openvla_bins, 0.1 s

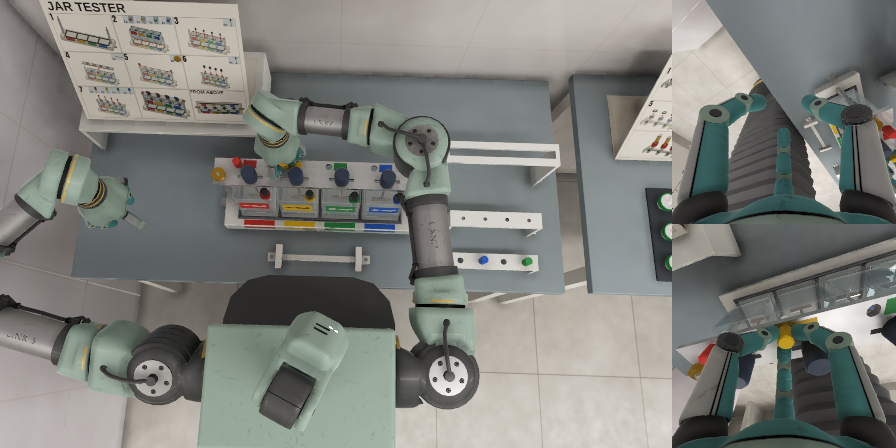R -123 -140 1114, -1 24 97, 67 72 -17, 16, tips 0 -14 146, 15 9 146, -13 8 147. L -435 -19 1014, 0 24 97, 4 -97 24, 47, tips 0 31 147, 27 -16 147, -27 -16 147. Base. Camera 1283, 0 -24 -97

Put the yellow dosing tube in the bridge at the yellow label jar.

128 127 126 128 128 129 37 128 127 128 129 129 128 127 129 128 128 128 128 128 128 128 85 128 128 128 128 128 128 128 128 128 128 128 128
